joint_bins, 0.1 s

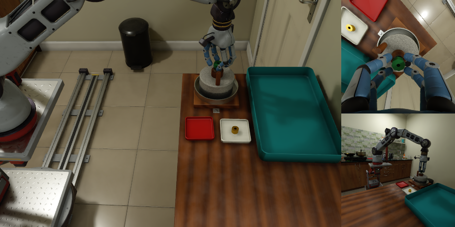R joints -21 54 61 0 65 -112, 939 259 972, 0 0 -100, -68 73 0, 24, tips 18 -20 147, 18 21 147, -18 21 147, -18 -20 147. Torso joints 450. Camera 855 -561 1624, -8 66 -75, 100 7 -5

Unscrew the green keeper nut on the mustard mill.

128 128 128 128 128 170 49 128 128 128 128 128 128 128 128 128 128 128 128 128
